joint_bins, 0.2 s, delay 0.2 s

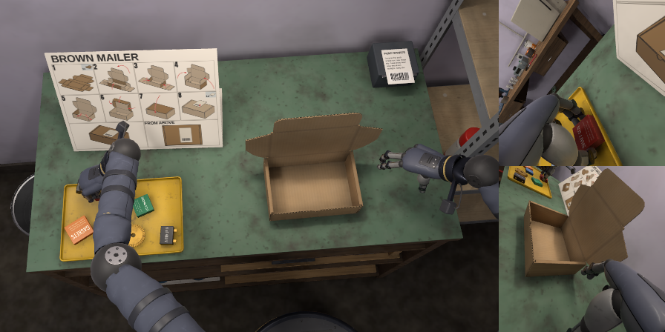R joints 37 54 -33 108 76 -66 -16, 525 -221 122, 6 7 -100, 63 77 9, 96, tips 15 -12 123, 24 105 124, 7 106 125, -10 40 66, -21 39 60. L joints 79 44 -107 46 64 -82 97, 580 560 21, -21 1 -98, -2 -100 -1, 41, tips 15 -18 124, 23 -74 125, 6 -74 125, -10 -40 64, -22 -39 57. Torso joints 680. Base. Camera 145 201 1266, 36 -3 -93, -8 -100 0

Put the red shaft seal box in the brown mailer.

128 127 127 126 128 128 127 254 128 128 128 128 128 128 128 128 128 128 128 128 128 128 128 135 127 122 128 133 127 126 69 128 130 128 129 127 128 128 127 128 128 128 127 129 127 127 129 128 128 128
